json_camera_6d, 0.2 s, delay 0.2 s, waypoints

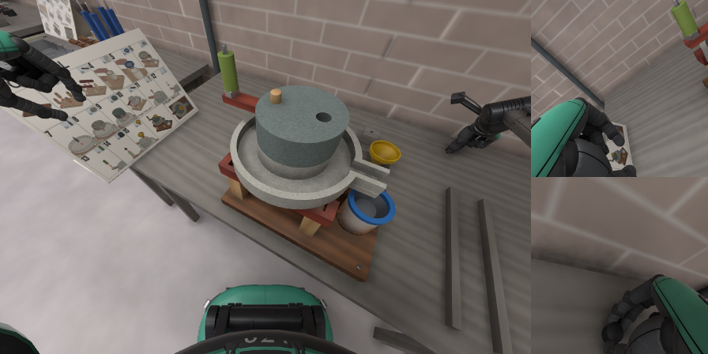R 656 -101 618, 0 57 82, 86 -42 29, 15, tips 14 30 125, 24 60 127, 6 60 125, -10 40 64, -21 39 57. L -330 -121 293, 11 35 93, -41 87 -28, 13, tips 15 -27 124, 15 -68 125, 7 -43 74, -10 -40 66, -22 -39 59. Base. Head 0 42. Camera 469, 0 -56 -83
{"right": {"position": [0.656, -0.101, 0.618], "rotation": [-0.506, -0.711, 0.489, 0.863, -0.416, 0.287], "gripper": 0.015, "thumb": [0.014, 0.030, 0.125], "index": [0.024, 0.060, 0.127], "middle": [0.006, 0.060, 0.125], "ring": [-0.010, 0.040, 0.064], "little": [-0.021, 0.039, 0.057]}, "left": {"position": [-0.330, -0.121, 0.293], "rotation": [0.907, 0.347, -0.238, -0.407, 0.869, -0.283], "gripper": 0.013, "thumb": [0.015, -0.027, 0.124], "index": [0.015, -0.068, 0.125], "middle": [0.007, -0.043, 0.074], "ring": [-0.010, -0.040, 0.066], "little": [-0.022, -0.039, 0.059]}, "base": [0.000, 0.000, 0.000], "head": [-0.001, 0.734]}

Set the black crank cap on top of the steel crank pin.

{"right": {"position": [0.641, -0.129, 0.575], "rotation": [-0.579, -0.669, 0.465, 0.815, -0.480, 0.324], "gripper": 0.000, "thumb": [0.018, 0.054, 0.116], "index": [0.022, 0.044, 0.121], "middle": [0.006, 0.051, 0.121], "ring": [-0.010, 0.040, 0.059], "little": [-0.020, 0.040, 0.055]}, "left": {"position": [-0.330, -0.121, 0.294], "rotation": [0.907, 0.347, -0.240, -0.407, 0.869, -0.281], "gripper": 0.014, "thumb": [0.015, -0.027, 0.124], "index": [0.015, -0.068, 0.125], "middle": [0.007, -0.043, 0.074], "ring": [-0.010, -0.040, 0.066], "little": [-0.021, -0.039, 0.059]}, "base": [0.000, 0.000, 0.000], "head": [0.002, 0.734]}
